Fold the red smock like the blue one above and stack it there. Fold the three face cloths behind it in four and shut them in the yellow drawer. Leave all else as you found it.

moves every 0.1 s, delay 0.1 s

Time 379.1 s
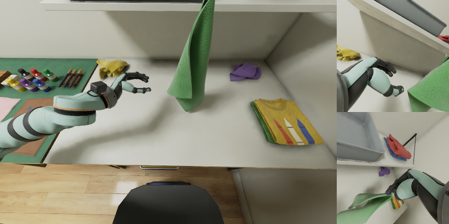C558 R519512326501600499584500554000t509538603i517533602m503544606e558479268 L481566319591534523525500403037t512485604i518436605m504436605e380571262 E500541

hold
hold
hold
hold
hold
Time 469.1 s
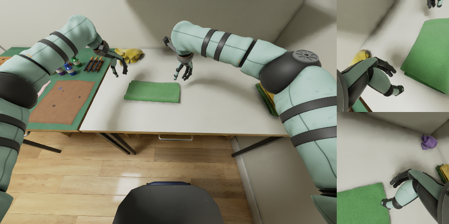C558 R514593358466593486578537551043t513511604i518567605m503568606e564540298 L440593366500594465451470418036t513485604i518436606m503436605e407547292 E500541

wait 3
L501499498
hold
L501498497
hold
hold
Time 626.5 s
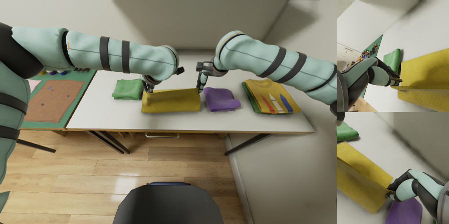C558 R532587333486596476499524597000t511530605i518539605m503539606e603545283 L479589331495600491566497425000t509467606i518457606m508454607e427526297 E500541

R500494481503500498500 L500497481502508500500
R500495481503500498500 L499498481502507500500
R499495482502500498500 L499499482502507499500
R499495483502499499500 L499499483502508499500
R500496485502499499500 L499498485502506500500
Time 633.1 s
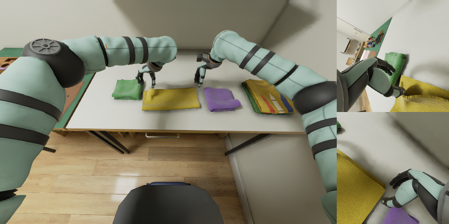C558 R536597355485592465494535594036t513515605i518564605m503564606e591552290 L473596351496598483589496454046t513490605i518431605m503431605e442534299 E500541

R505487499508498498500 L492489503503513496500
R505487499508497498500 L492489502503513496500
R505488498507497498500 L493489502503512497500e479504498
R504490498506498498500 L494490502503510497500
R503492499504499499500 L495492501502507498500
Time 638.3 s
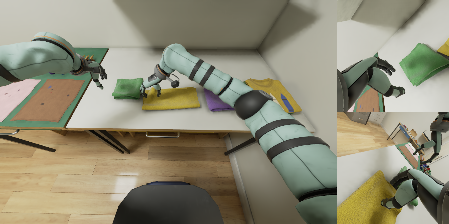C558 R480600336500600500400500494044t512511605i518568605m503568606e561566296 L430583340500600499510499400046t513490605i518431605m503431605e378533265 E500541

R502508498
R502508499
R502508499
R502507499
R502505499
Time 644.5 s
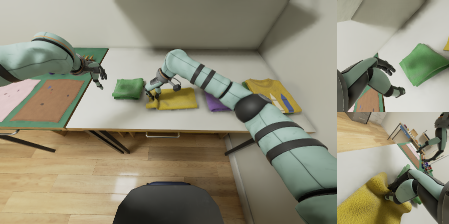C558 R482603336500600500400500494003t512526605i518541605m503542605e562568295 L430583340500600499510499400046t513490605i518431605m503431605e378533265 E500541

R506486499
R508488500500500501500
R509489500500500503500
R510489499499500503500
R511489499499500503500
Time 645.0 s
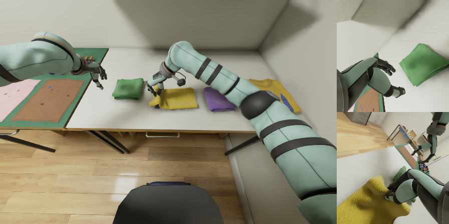C558 R485597336498600500400498494003t512526605i518541605m503542605e566566295 L430583340500600499510499400046t513490605i518432605m503431605e378533265 E500541

R511490500500500503500
R509492500500500503500i495470480
R507493499500500502500
R505496499500500501500
R502498499
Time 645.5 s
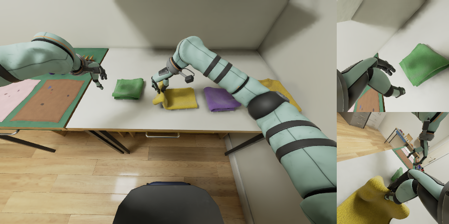C558 R490592337493600500400493495003t512526605i518542605m503542605e571565295 L430583340500600499510499400046t513490605i518431605m503431605e378533265 E500541

hold
hold
hold
hold
hold
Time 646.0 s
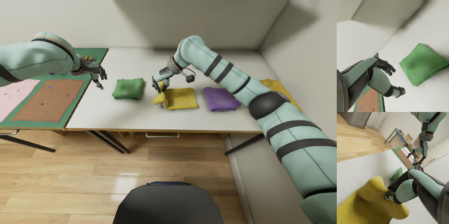C558 R490592337492600500400492494003t512526605i518542605m503542605e571565295 L430583340500600499510499400046t513490605i518432605m503431605e378533265 E500541

R505498499500500501500
R509498499500500502500
R512498499500500502500
R513498500500500503500
R514499500500500503500
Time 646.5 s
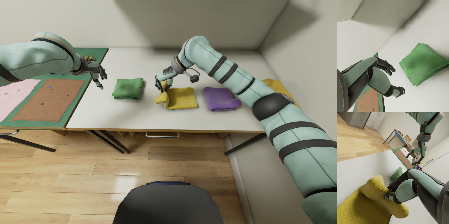C558 R494592337489599500401489495003t512526605i518542605m503542606e575567293 L430583340500600499510499400046t513490605i518432605m503431605e378533265 E500541

R515499500500500503500
R515499500500500503500m502484490
R515501499500500502500
R514502499
R513503500
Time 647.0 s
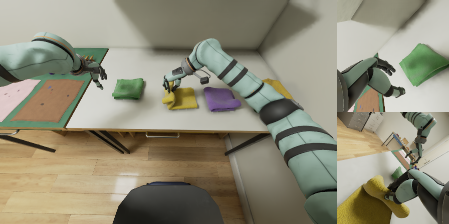C558 R501593337485599500401485495003t512526605i518542605m503542606e580569291 L430583340500600499510499400046t513490605i518432605m503431605e378533265 E500541

R513504500
R513505500
R513506500
R512506500500500499500
R510506499500500498500
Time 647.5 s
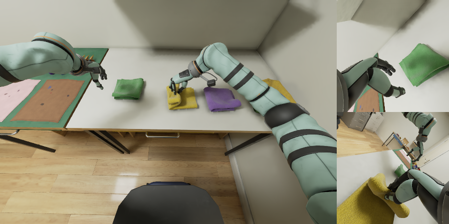C558 R508596338485599500401485495003t512526605i518542605m503542606e585571289 L430583340500600499510499400046t513490605i518432605m503431605e378533265 E500541

R509506499500500497500
R507506499500500497500
R506505499
R504502499
hold
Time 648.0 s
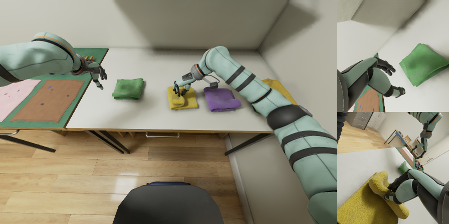C558 R512600338489599500401489495003t512526605i518542605m503542606e587572288 L430583340500600499510499400046t513490605i518432605m503431605e378533265 E500541

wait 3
R500499499
hold
hold
R500497500501500499500t507544475i495471481m502485491
R500496500501500497500t504532486i498484491m501497496
R499495499500500496500t501500499i500511501m500520501
R499494499500500496500t501476500i500533501m500535500
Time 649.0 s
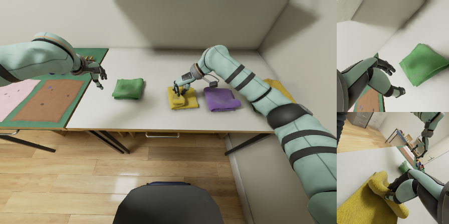C558 R512600338492600500400492494004t512527605i518543606m503544606e586571288 L430583340500600499510499400046t513490605i518432605m503431605e378533265 E500541

R499494499500500496500t501470500i500536499m500532500
R499494499500501495500t501470499i499532497
R499494499500500494500t500487499i499513498m501509499
R498494498500500494500t500497499i500503499
R498495498500500494500i500498501
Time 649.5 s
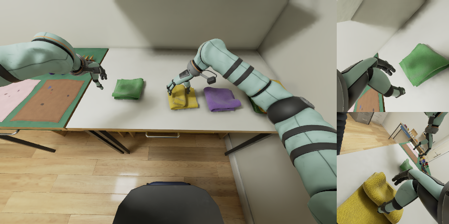C558 R512597338502600500400502495070t513497605i517581605m503579606e584566291 L430583340500600499510499400046t513490605i518432605m503431605e378533265 E500541

R499495499501500494500t500502500
R498495499501500494500i500499500
R498495499500500494500
R499495499500500494500
R499496499500500494500
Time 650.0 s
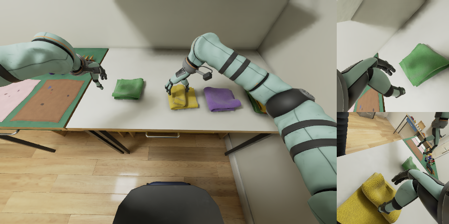C558 R511595338514599501401514495067t513499604i517579605m504580605e581561293 L430583340500600499510499400046t513490605i518432605m503431605e378533265 E500541

R499496499500500495500
R499496498500500497500
hold
hold
hold
R502502499
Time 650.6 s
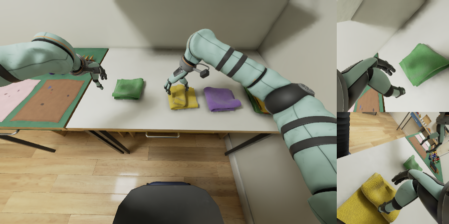C558 R510594338520598500402520495067t513499604i517579605m504580605e578558295 L430583340500600499510499400046t513490605i518432605m503431605e378533265 E500541

R502505499500500499500
R502507499
R503509499500500499500
R505508499
R506507499
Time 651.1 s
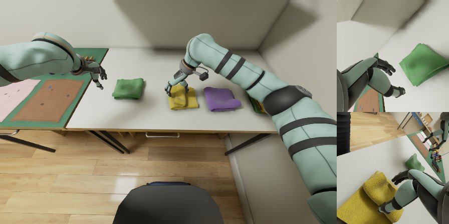C558 R511598338522598500402522495067t513499604i518579605m504580605e578560294 L430583340500600499510499400046t513490605i518431605m503431605e378533265 E500541

R509505499
R511502499
R512498499
R512497499
R512495499
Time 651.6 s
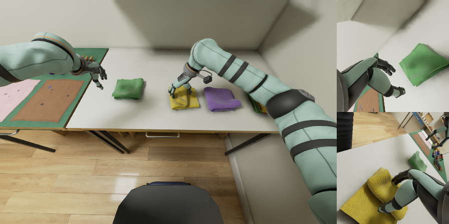C558 R516601338522598500402522495068t513499604i518579605m504580605e583562292 L430583340500600499510499400046t513490605i518432605m503431605e378533265 E500541

R512493500
R511492500
R511491500
R511491499
R510491499
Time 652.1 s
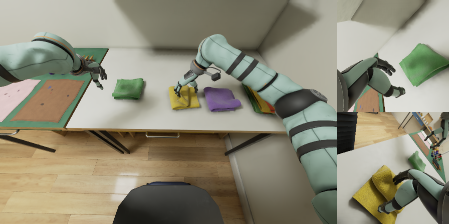C558 R522598339522598500402522495068t513499604i518579605m504580605e586560292 L430583340500600499510499400046t513490605i518432605m503431605e378533265 E500541

R511491500
R511492500
R512494499
R512495499
R512496499
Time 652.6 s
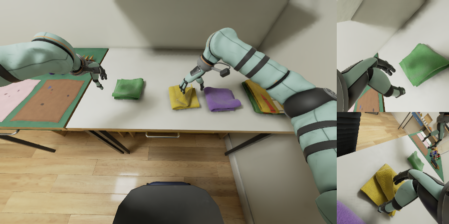C558 R528594339522598500402522495068t513499604i518579605m504580605e590558290 L430583340500600499510499400046t513490605i518432605m503431605e378533265 E500541

R513497499
R512497499
R512496500
R511493500500500499500
R509492499
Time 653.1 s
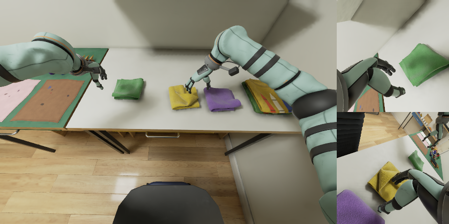C558 R534593339521598500402521495068t513499604i518579605m504580605e594557288 L430583340500600499510499400046t513490605i518432605m503431605e378533265 E500541

R508491498
R508490499
R507491499
R506493499
hold
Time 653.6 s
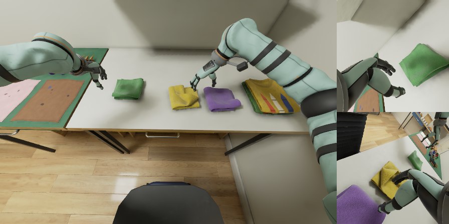C558 R539589339522597500403522495068t513499604i518579605m504580605e597554287 L430583340500600499510499400046t513490605i518431605m503431605e378533265 E500541

R501497499
hold
hold
hold
R494499502
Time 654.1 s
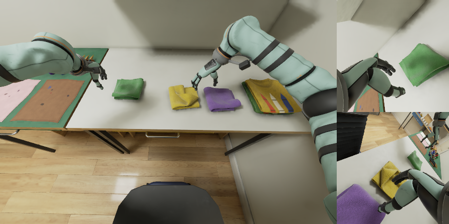C558 R539588339522597500403522495068t513499604i518579605m504580605e597553287 L430583340500600499510499400046t513490605i518431605m503431605e378533265 E500541

R487500505
R481500507
R478499508
R477499508500500501500
R477500508
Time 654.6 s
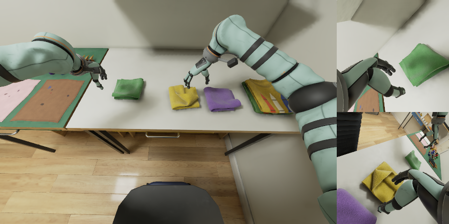C558 R530588343522597500403522495068t513499604i518579605m504580605e590553291 L430583340500600499510499400046t513490605i518432605m503431605e378533265 E500541

R477503508
R477505508
R479507507
R481508506
R484509504
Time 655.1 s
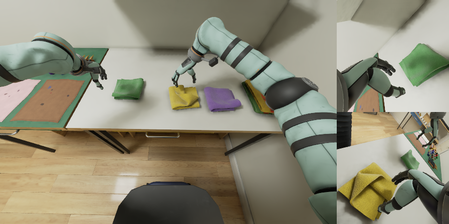C558 R518592348522598499403522494068t513499604i518579605m504580605e577554296 L430583340500600499510499401046t513490605i518432605m503431605e378533265 E500541

R487508502
R493504500
hold
hold
hold
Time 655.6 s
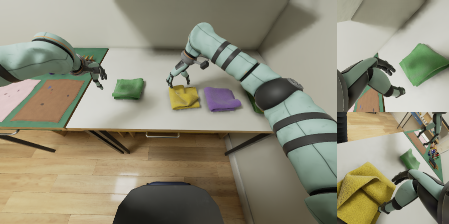C558 R513595349522598500403522494068t513499604i518579605m504580605e571556297 L430583340500600499510499400046t513490605i518432605m503431605e378533265 E500541

hold
R501502499
R502505499
R502507499
R503508499
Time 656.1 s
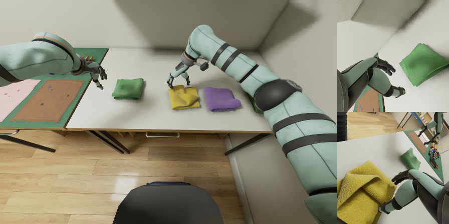C558 R513597349522598500402521495068t513499604i518579605m504580605e571557297 L430583340500600499510499400046t513490605i518432605m503431605e378533265 E500541

R506507499
R509506499
R511503499
R512500499
R512497499
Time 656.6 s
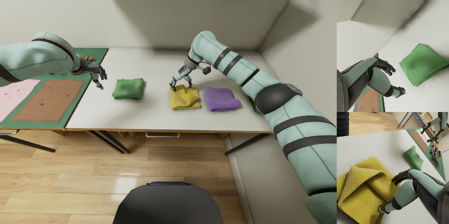C558 R518601350522598500402521495068t513499604i518579605m504580605e574560295 L430583340500600499510499400046t513490605i518432605m503431605e378533265 E500541

R512495499
R513494499
R512492499
R511491500
R511491500
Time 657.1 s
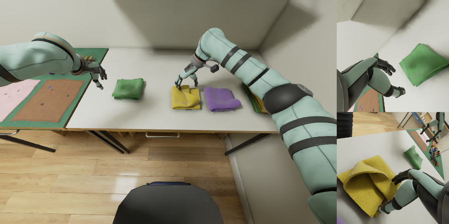C558 R523598350521598500402521495068t513499604i518579605m504580605e578559295 L430583340500600499510499400046t513490605i518432605m503431605e378533265 E500541

R512492500
R512493500
R512494499
R513495499
R514496500
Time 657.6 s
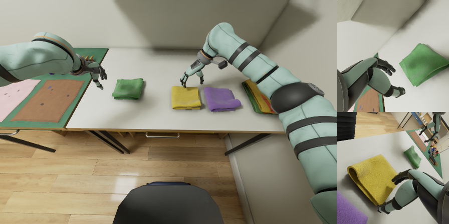C558 R530595350521598500402521495068t513499604i518579605m504580605e582557294 L430583340500600499510499400046t513490605i518431605m503431605e378533265 E500541

R513497500
R513498500
R514499500
R514499500
R513498500
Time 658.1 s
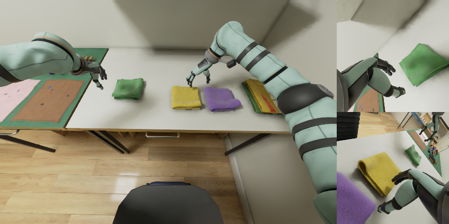C558 R537595351521598500402521495068t513499604i518579605m504580605e585556292 L430583340500600499510499400046t513490605i518432605m503431605e378533265 E500541

R512497500
R511495500
R509493499
R507490498
R504488498
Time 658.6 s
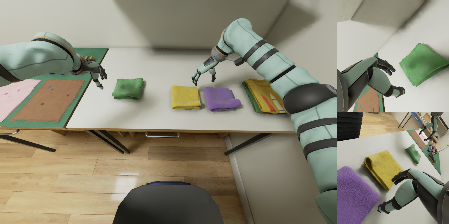C558 R543592351521598500402521495068t513499604i518579605m504580605e589555291 L430583340500600499510499400046t513490605i518432605m503431605e378533265 E500541

R502488498
R502489498
R502490498
hold
R501497499
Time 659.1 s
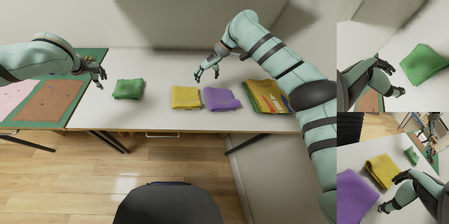C558 R544588351522598500402521495068t513499604i518579605m504580605e589553291 L430583340500600499510499400046t513490605i518431605m503431605e378533265 E500541

hold
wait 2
B494501500
B483502500
B471502500
B460503500
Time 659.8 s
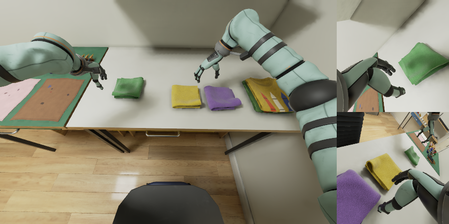C558 R544588350522598499402521494068t513499604i518579605m504580605e590552287 L430583339500600499510499401046t513490605i518431605m503431605e377532260 E500541

R501496494501500500500 B451505501
R500498497 B445506501
B440506500
B438506500
B438506501
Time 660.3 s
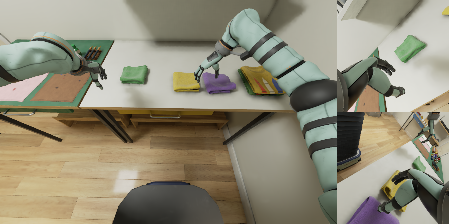C558 R544588351522598500403522494068t513499604i518579605m504580605e590552291 L430583340500600499510499400046t513490605i518432605m503431605e378533265 E500541

B440505501
B445505500
B453505500
B461504500
B472502500
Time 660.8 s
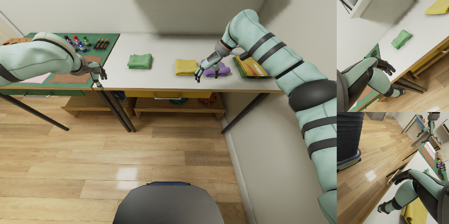C558 R544588352522598500403522495068t513499604i518579605m504580605e589553293 L429583341500600500510500400046t513490605i518432605m503431605e378534267 E500541

B484501500
L502499501500501500500
hold
L500499500
hold
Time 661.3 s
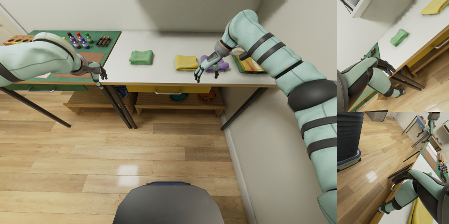C558 R544588352522598500403522494068t513499604i518579605m504580605e589553292 L430583341500600499509499400046t513490605i518432605m503431605e378534265 E500541

hold
hold
hold
hold
L507503499503500500500t500499500
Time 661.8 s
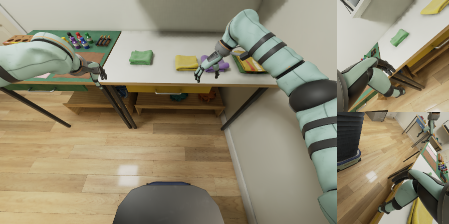C558 R544588351522598500403522495068t513499604i518579605m504580605e589553292 L429583340500600500509500400046t513490605i518431605m503431605e377533265 E500541

L514506499506501500500t500491499i500506500m500503500
L518509499509501501500t500497500i500502500m500502500
L521512499512502501500t500492499i500505499m500503499
L524513499513502500500t499502500i499500500m500501500
L525514499513502500500
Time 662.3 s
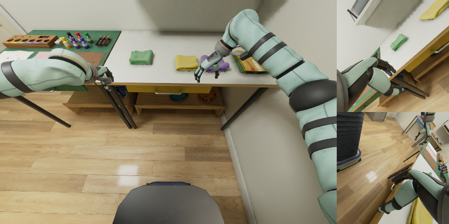C558 R544588351522598500403522495068t513499604i518579605m504580605e589552291 L438588341499599515507515401036t513484604i518436605m503434605e379539269 E500541

L526515499513502501500i500499500
L526515498513502500500t500502500
L525514498514502500500
L525514499514502500500
L525515499513502500500e516529512
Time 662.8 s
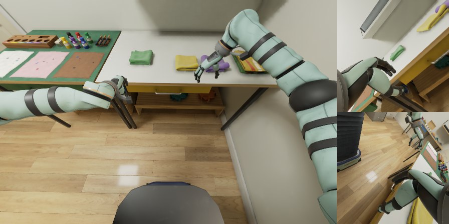C558 R544588351522598500403522495068t513499604i518579605m504580605e589552291 L451596341500593537504537407040t512487604i518435605m503434605e384550274 E500541

L525516499513502501500e518528511
L525515499513502501500e519530509
L524515499513502500500e520531507
L524516500513502500500e521530507
L525515502514502500500e524527506
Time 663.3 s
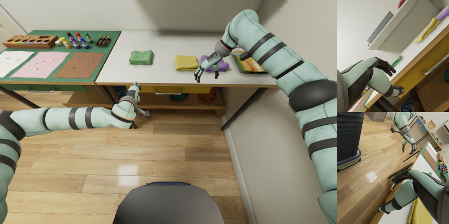C558 R544588351522598500403522495068t513499604i518579605m504580605e589553291 L465605342501581559500559419040t513487604i518435605m503434605e393567279 E500541

L525515504514502500500e525525506
L525516505513502500500e527523505
L524518508513502500500e529522505
L524517511513502499500e531519505
L525518513513502499500e534519505
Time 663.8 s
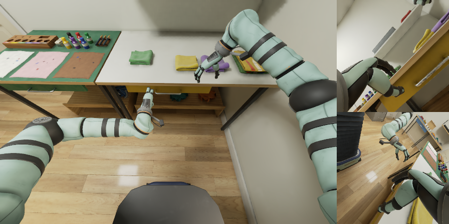C558 R544588351522598500403522495068t513499604i518579605m504580605e589552291 L479614346503563577498577437040t513487604i518435605m503434605e407581282 E500541

L525517514513502500500
L523516513513502499500
L521515512512502499500
L519513510509502499500
L515510508507501500500
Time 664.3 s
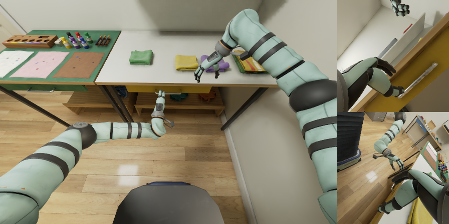C558 R544588351522598500403522495068t513499604i518579605m504580605e589552291 L493624354507542590497591458040t513487604i518435605m503434605e427591282 E500541

L507505505
L501500501
hold
hold
hold
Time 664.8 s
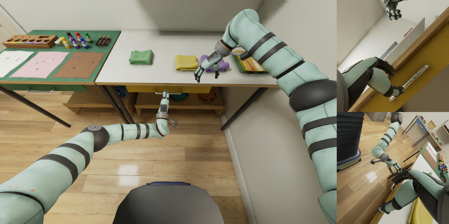C558 R544588351522598500403522495068t513499604i518579605m504580605e589552291 L497627357508536593497593464040t513487604i518435605m503434605e434594281 E500541

hold
hold
L499498499
L498498499
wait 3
L499499500
